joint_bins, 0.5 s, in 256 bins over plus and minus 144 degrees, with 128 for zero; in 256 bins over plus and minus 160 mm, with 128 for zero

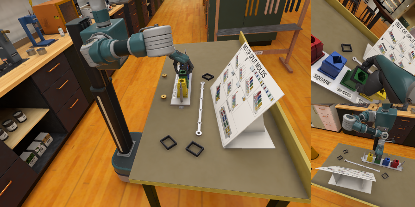R joints 103 17 -109 127 55 -83 112, 416 67 959, 0 -1 -100, 100 7 0, 45, tips 15 17 124, 23 77 125, 6 77 125, -10 42 56, -22 42 51. Torso joints 691. Base. Camera 551 -836 1481, -27 73 -62, 96 23 -14

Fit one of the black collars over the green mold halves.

128 128 128 128 128 128 128 150 127 121 128 128 135 128 128 134 128 128 128 130 128 127 130 128 128 128 128
